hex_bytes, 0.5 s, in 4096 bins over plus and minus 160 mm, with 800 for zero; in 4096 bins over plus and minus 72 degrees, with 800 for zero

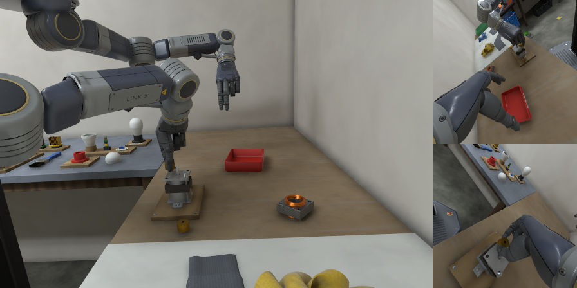R -135 226 672, 0 100 -2, -37 1 93, 9, tips 18 31 124, 15 63 124, 7 45 62, -10 42 56, -22 42 51. L 19 119 954, 0 100 0, 3 0 100, 96, tips 15 12 123, 24 -105 124, 6 -106 125, -10 -40 66, -21 -39 60. Base. Camera 326, -2 26 97, 100 6 0

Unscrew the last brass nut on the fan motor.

80A7FD8017FE800C19DDD80A74782C7F38A78278008008008017FC8117FC7F1811800800800800800800000800800800800800800800800800800800800800800800800800800
